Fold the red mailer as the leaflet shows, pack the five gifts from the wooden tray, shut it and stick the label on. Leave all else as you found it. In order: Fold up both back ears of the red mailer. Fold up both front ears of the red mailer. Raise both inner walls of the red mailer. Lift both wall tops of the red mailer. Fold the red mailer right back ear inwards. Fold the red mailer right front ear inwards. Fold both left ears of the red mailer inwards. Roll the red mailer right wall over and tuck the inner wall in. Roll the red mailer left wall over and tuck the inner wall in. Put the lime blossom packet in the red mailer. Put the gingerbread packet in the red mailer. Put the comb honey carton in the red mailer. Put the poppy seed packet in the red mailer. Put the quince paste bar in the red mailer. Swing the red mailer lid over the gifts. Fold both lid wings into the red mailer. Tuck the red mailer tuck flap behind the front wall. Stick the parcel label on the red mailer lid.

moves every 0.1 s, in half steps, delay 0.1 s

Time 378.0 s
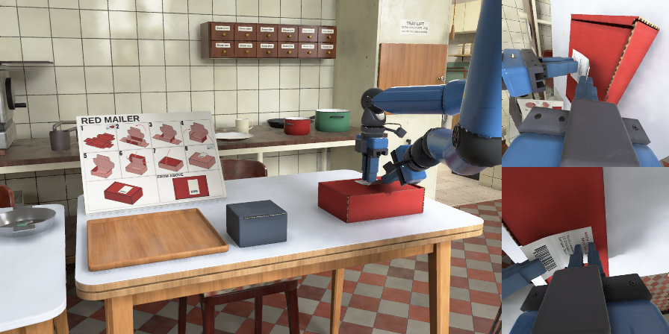C513 R587586571500600502469498595013e637512510 L593580553474557578518582445000e592531430

hold
L501502498498500499516
hold
hold
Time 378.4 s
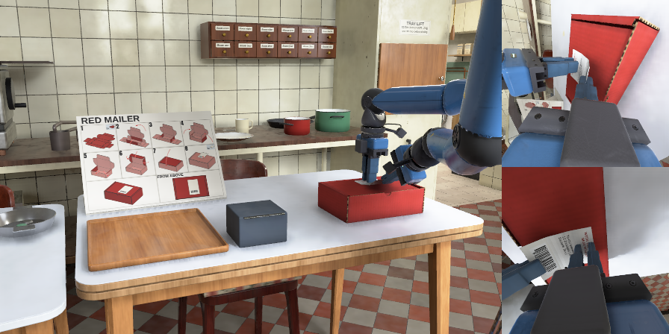C513 R587586571499600502469498595013e637512510 L593580553475558578518582445000e592531430

hold
hold
hold
L500498500
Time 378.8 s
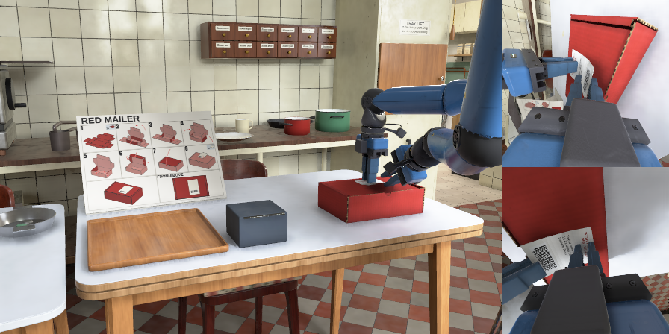C513 R587586571499600503469497595013e637512510 L593580552475558578518582445016e592531430

L503494487502500501500
L508492473504500501500
L509492460509500502500
R501504498 L500492457512500505500
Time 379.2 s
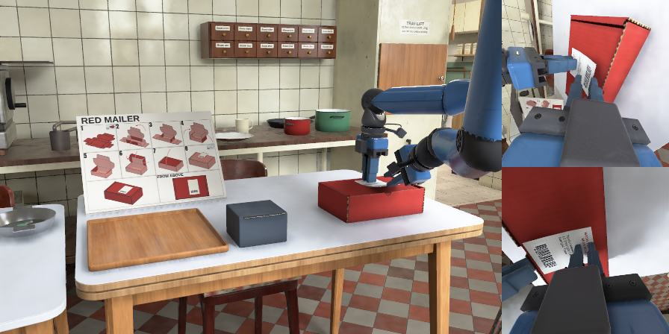C513 R587586571499600503469497595013e637512510 L594579549474556578518583446016e592533426

R502494494 L465494458
R506484487 L428492461
R511484470 L412488460498498496500
R515494452 L411484462495496493500
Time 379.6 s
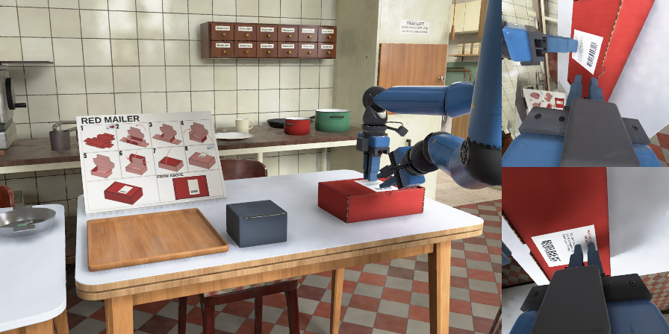C513 R588584569499600502469498595013e639514508 L584577539474552581517585450016e589535414

R513512461 L414478464488488487500
R507524480 L418470466480482477500
R502518494 L424464468474480472500
R501506498 L429462472470478468500
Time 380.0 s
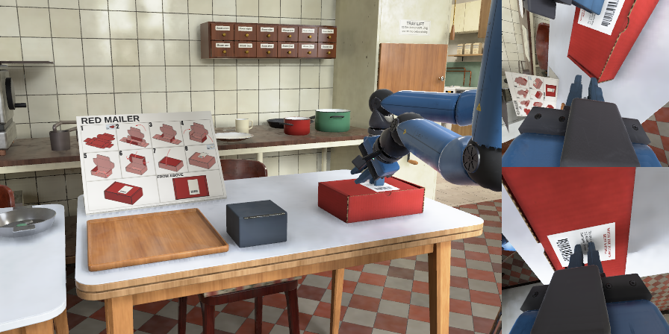C513 R590586562499600503469497595013e643520501 L565572531474565572533576444016e587536409

R504494495 L433462473468476467500
R506482487 L437460474468476467500
R511482470 L452466476474480472500
R517496454 L466474481482484481500
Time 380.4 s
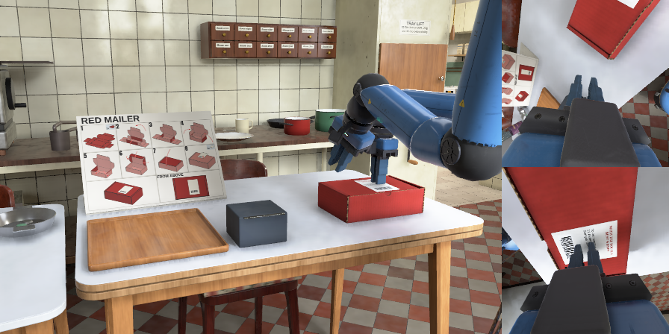C513 R590585561499600502469498595013e644521500 L552564526481583553556553437016e583534419

R513512461 L482486490489492491500
R507522480 L494494498
R502518494
R500504500
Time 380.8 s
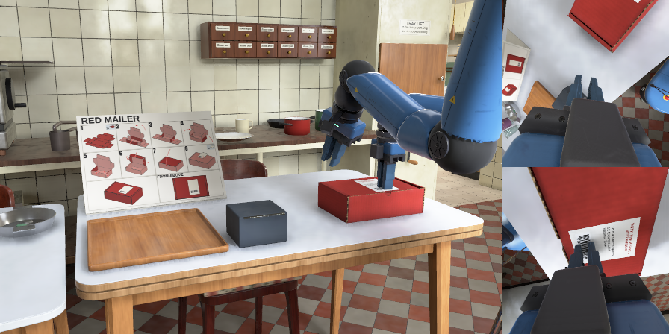C513 R593586553499600503469497595013e648525494 L547560523486588545565543437016e580533425

R500486500
R500468500
R500472500
R501490498
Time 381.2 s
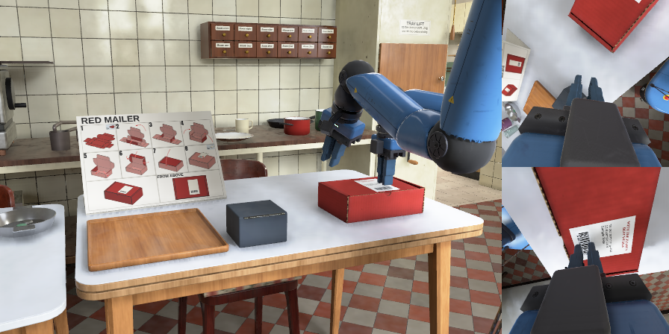C513 R593582554499600502469497595013e648525494 L547561524486588545565542437016e580533425

hold
hold
R500482497510500504540 L500500500500500500540
R505464494520500507540 L500500500500500500540
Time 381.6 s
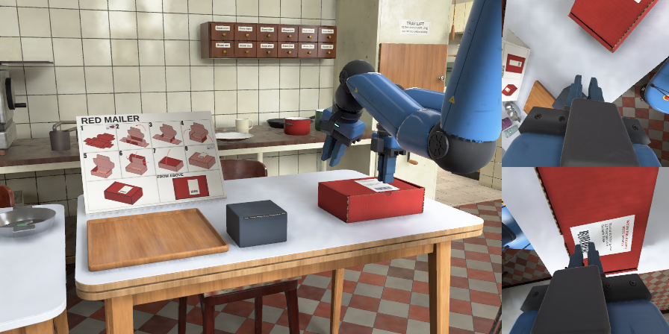C513 R593582553499600503469496595013e648525494 L547561523486588545565543437016e580533425

R527456494525506511540 L501500498500500500540
R549452495526512512540 L501498498500500500540
R574458498522520514540 L501498498500500500540
R591466503518524516540 L501498498500500500540
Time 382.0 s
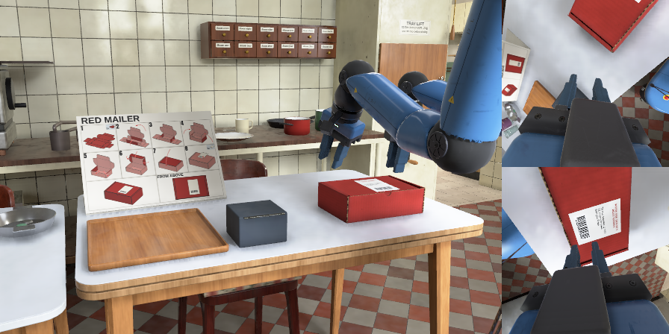C513 R600572552492597523476476594032e657531484 L547561523486588545565542437040e580533425

R597472505514526515540 L500500500500500500540
R598474506514528515540 L500500500500500500538
R600474505514528515540 L500500500
R595472504514526512529
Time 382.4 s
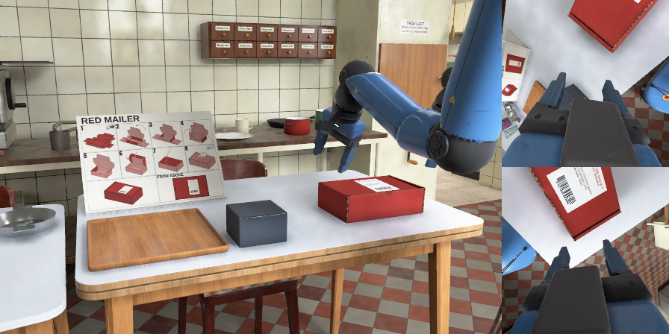C513 R619566553487593534496465594065e671535470 L547561523486588545565542437072e580533425

R578476502512520511500
R557484502508514507500
R528494501503508503500
R507500501
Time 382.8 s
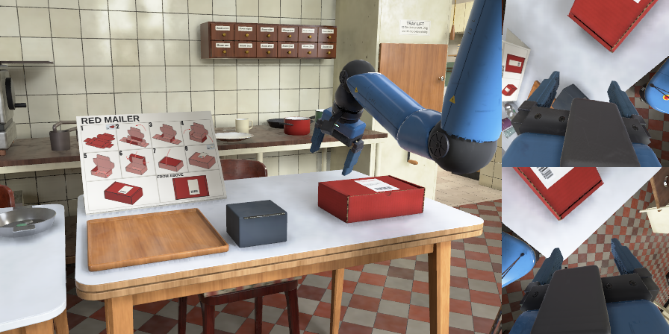C513 R637561553485589544515458590094e678536460 L547560523486588545565542437094e580533425

hold
hold
R500498500
hold
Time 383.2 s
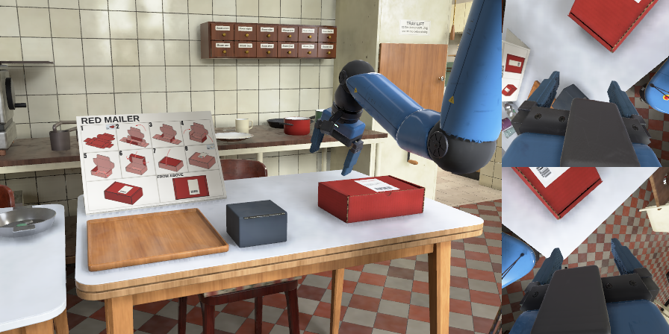C513 R637561553485589544515458589094e678536459 L547561523486588545565542437094e580533425

hold
hold
hold
hold
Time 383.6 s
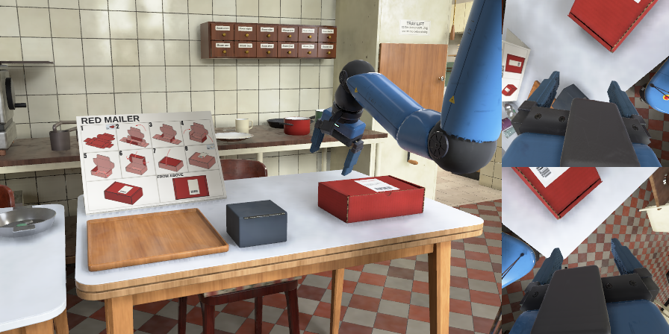C513 R637561553485588544515458589094e678536459 L547561523486588545565542437094e580533425

hold
hold
hold
R500500500
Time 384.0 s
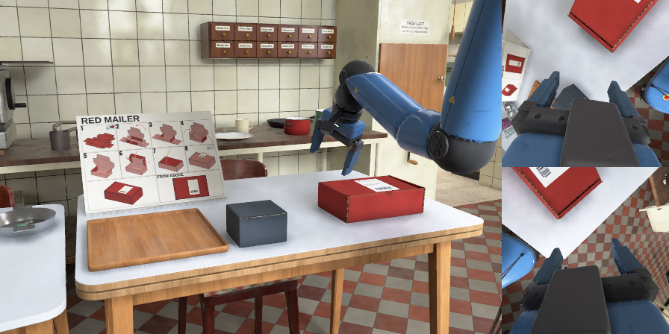C513 R637561553485588544515458589094e678536459 L547561523486588545565542437094e580533425

done
